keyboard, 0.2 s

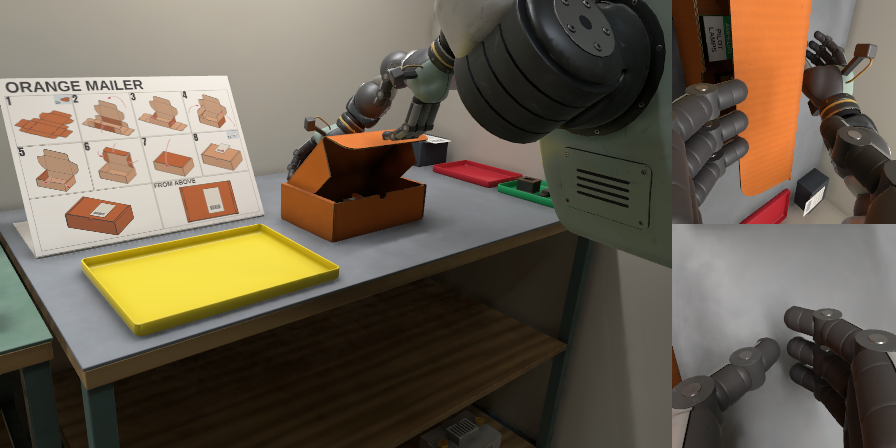R -60 319 1180, -62 79 3, -45 -38 81, 4, tips 0 -12 145, 23 10 146, 0 10 147, -23 10 147. L 104 144 1002, -46 72 52, -46 -70 55, 50, tips 0 35 145, 23 -33 147, 0 -33 147, -23 -33 147. Base. Camera 367, 2 33 94, 100 -5 0

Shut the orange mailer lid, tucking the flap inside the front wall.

R> x1 L> a16 f11 w19 i1 q1 j2
